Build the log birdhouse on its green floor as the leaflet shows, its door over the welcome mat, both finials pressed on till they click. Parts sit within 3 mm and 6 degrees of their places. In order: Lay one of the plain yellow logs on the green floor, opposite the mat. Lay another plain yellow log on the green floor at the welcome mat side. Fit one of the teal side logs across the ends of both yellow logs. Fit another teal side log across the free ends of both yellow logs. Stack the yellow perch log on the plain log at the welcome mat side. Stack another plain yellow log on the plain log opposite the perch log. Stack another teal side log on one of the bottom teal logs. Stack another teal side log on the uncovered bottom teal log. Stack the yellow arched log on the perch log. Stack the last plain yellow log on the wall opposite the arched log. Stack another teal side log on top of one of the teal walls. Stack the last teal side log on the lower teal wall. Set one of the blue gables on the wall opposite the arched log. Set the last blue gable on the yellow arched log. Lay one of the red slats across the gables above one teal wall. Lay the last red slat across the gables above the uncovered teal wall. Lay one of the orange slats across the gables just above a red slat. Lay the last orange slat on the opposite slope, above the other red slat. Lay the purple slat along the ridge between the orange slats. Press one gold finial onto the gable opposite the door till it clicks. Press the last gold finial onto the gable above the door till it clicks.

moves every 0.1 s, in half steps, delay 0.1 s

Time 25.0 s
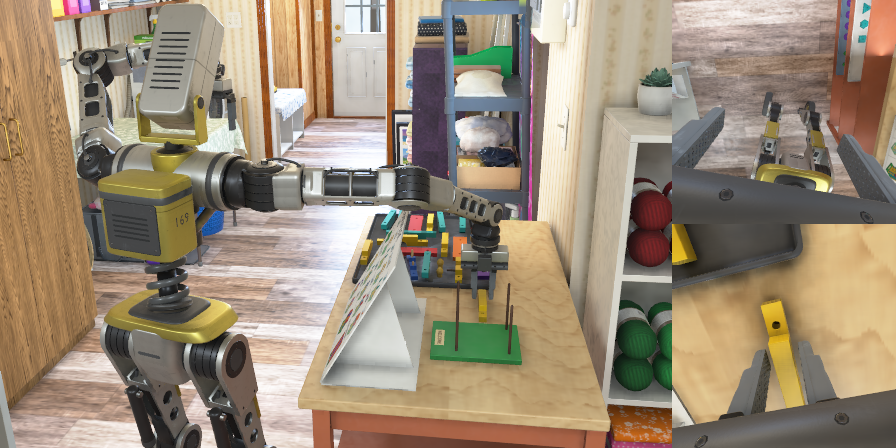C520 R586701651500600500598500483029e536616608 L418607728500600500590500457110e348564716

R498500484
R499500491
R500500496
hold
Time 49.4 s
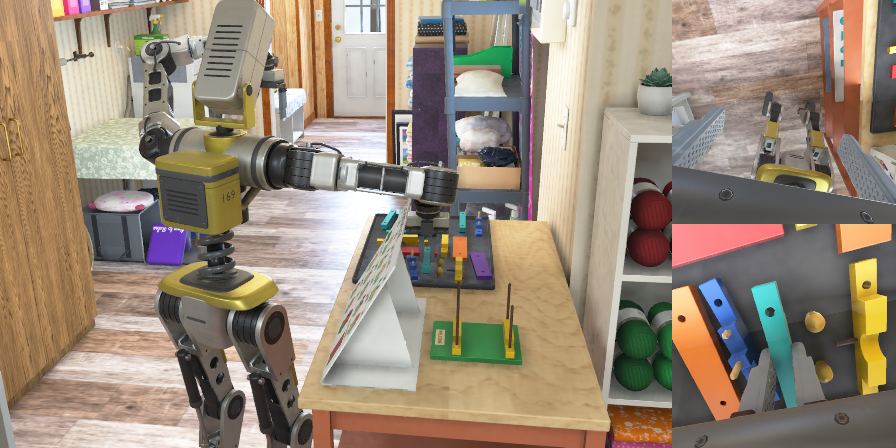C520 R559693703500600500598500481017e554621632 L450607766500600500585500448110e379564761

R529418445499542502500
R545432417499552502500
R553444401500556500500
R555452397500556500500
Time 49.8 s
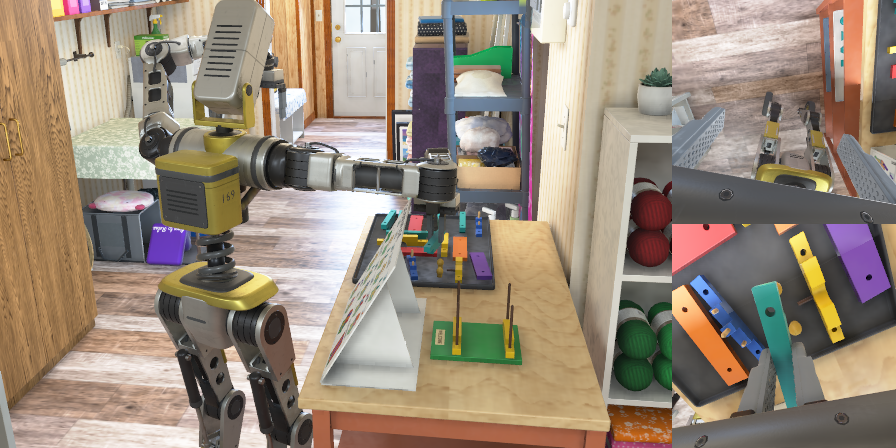C520 R566676690500600501587500451017e550616617 L450607766500600500585500448110e379564761

R552456394500558500500
R549460390498558499500
R539470384497556501500e454494434
R530484378499556502500e446498432
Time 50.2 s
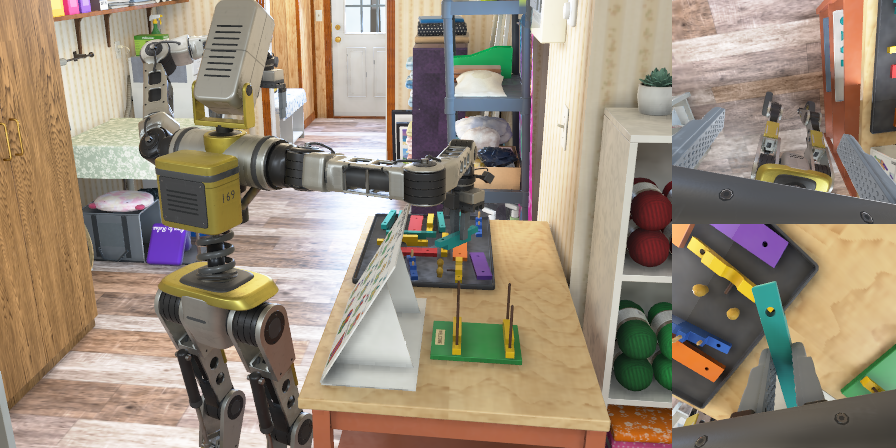C520 R577667667500600500559500419017e540613602 L450607766500600500585500448110e379564761

R521494375500558500500e438496434
R513498373498558499500e436492439
R507500373498556499500e439492449
R505500377500554500500e440492456
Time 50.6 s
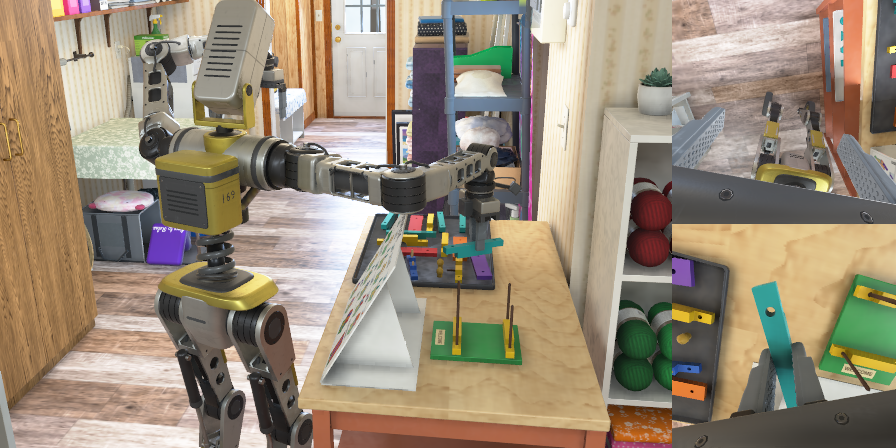C520 R581666640500600500520500402017e527612589 L450607765500600500585500448110e379564761

R501500392500548500500e449494466
R498500415500538500500e460502475
R498500441498526499500
R498500462498518499500
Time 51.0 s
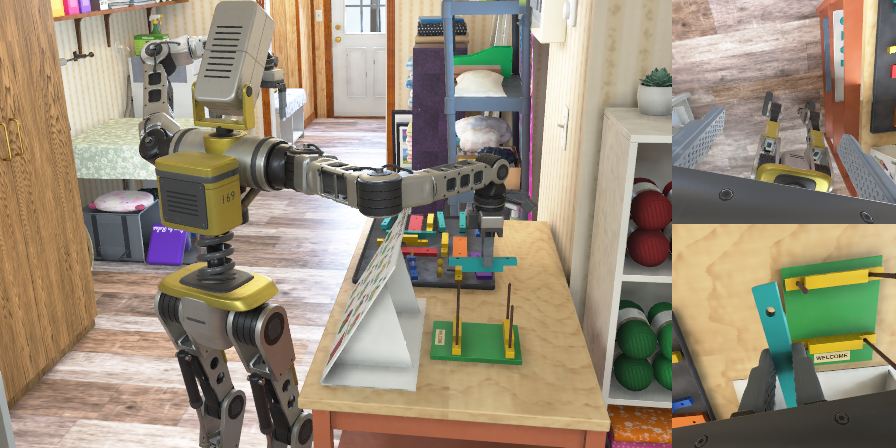C520 R581666619500600501488501401017e518611583 L450607765500600500585500448110e379564761

R499500482
hold
R500500500499500502500
hold
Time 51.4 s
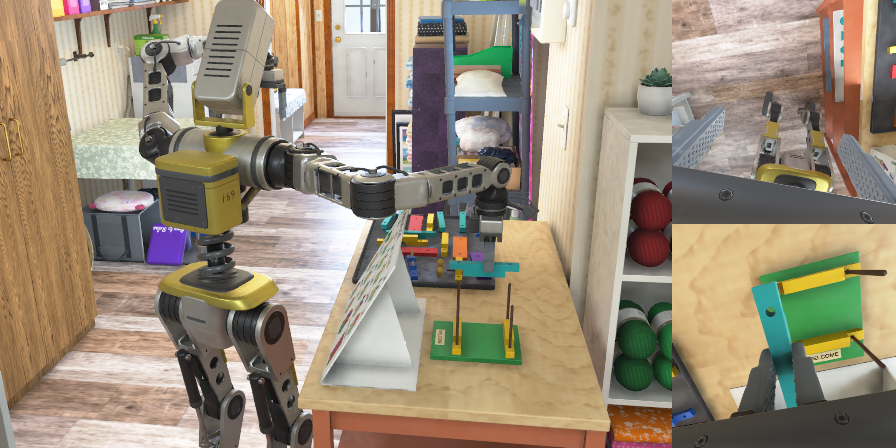C520 R581666615500600500482500402017e517611583 L450607766500600500585500448110e379564761

hold
R500526500
R503548499
R503548499
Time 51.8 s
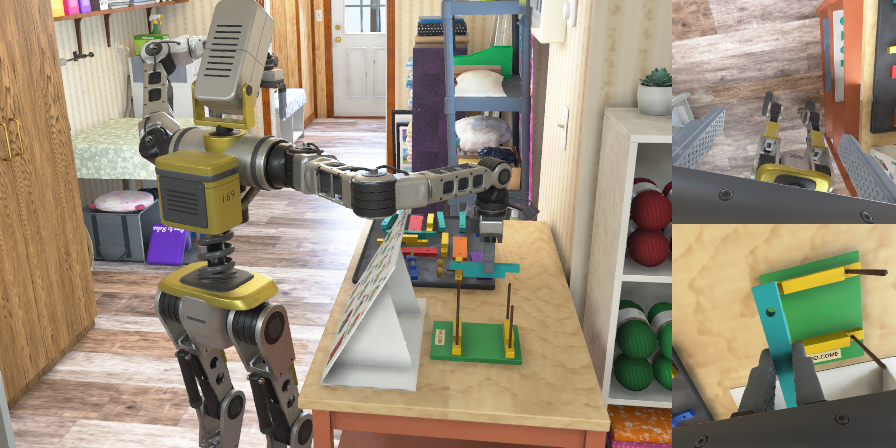C520 R581669615500600500482500402017e517611583 L450607766500600500585500448110e379564761

R501536503
R499544502
R500560500e507514503
R500572500e507516503
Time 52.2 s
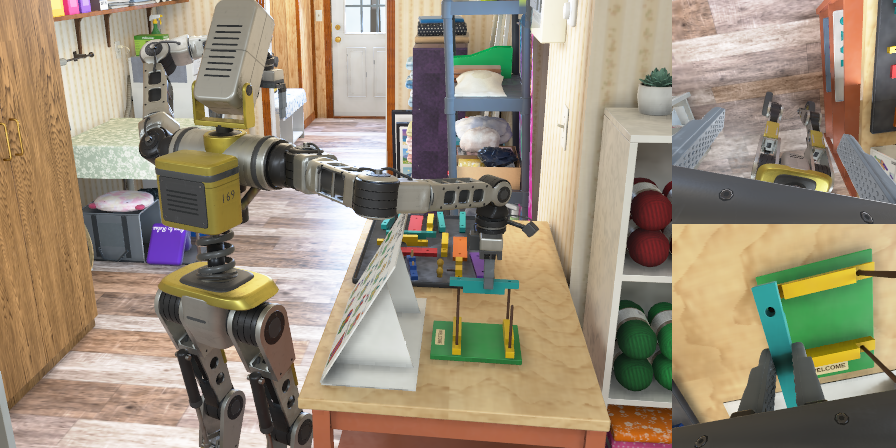C520 R581679616500600500482499402017e518613583 L450607766500600500585500448110e379564761

R502572501501500498500e509514504
R500566500
R500554500
R500536500
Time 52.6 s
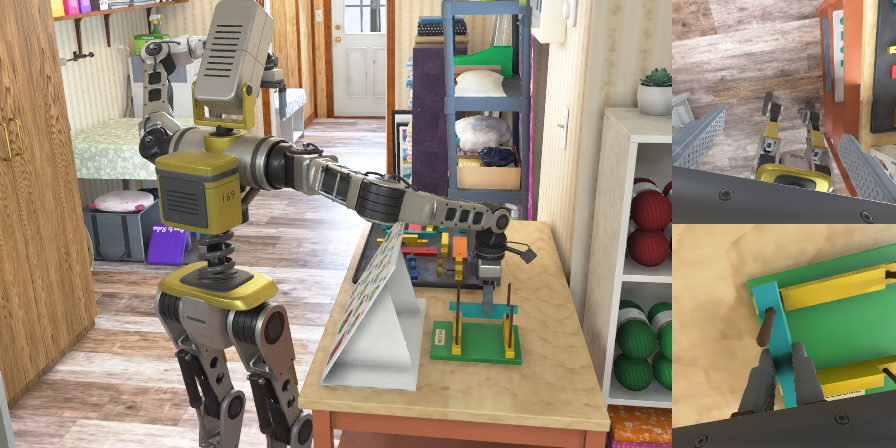C520 R581694615500600500482500402017e521615585 L450607766500600500585500448110e379564761

R500518500
R500506500
hold
R500500500
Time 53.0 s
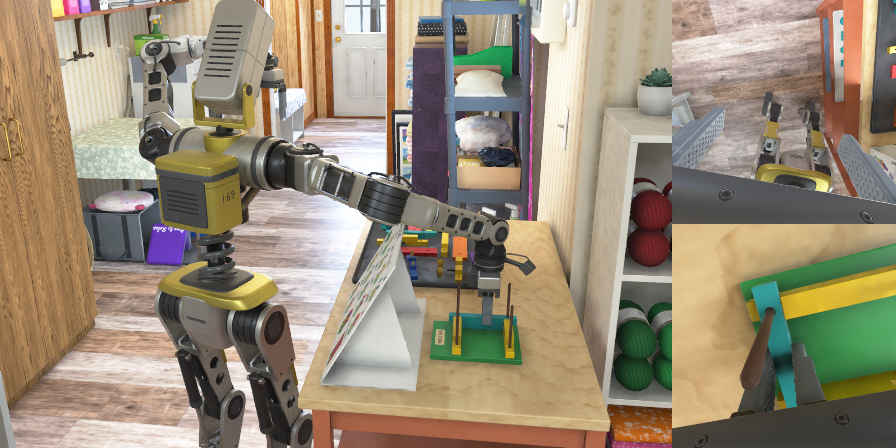C520 R581698616500600500482500402017e522615585 L450607766500600500585500448110e379564761

hold
R500500500500500500510
R500500500500500500509
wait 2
R500496500
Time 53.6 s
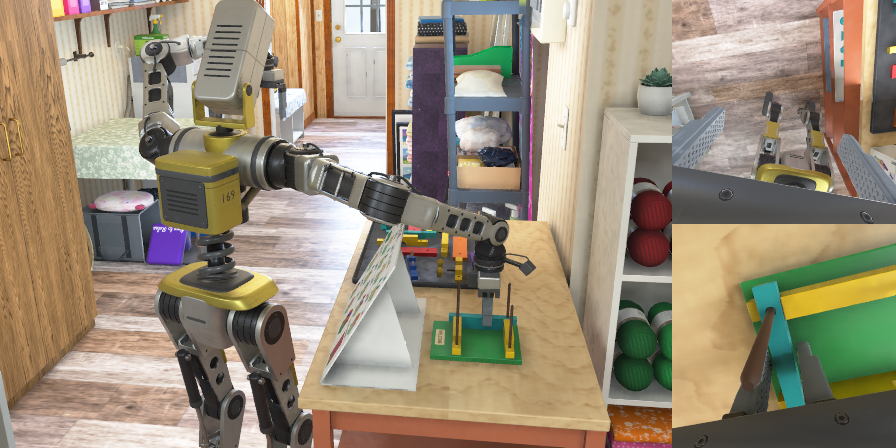C520 R581698616500600500482500402026e522615585 L450607766500600500585500448110e379564761

R500476500
R499450502
R498422506e482492491
R498406516e484494491
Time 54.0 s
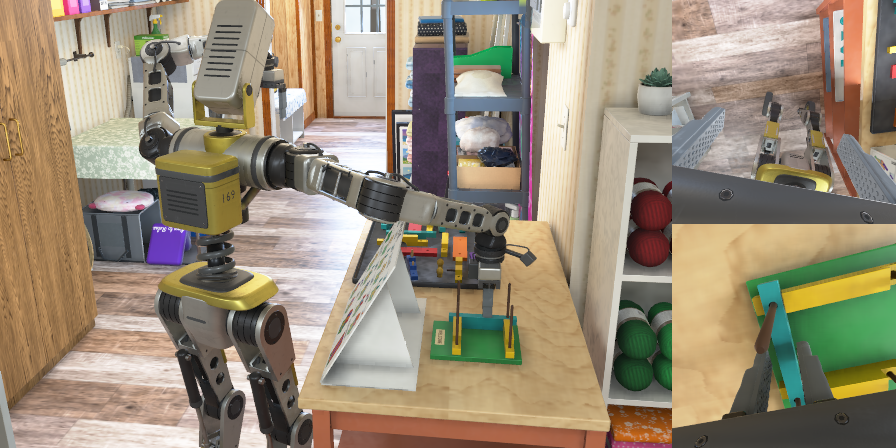C520 R581688616500600500482500402026e519613584 L450607766500600500585500448110e379564761

R498404542e503490503
R498414575499498502504e523492514
R494444605499498502500
R495474623
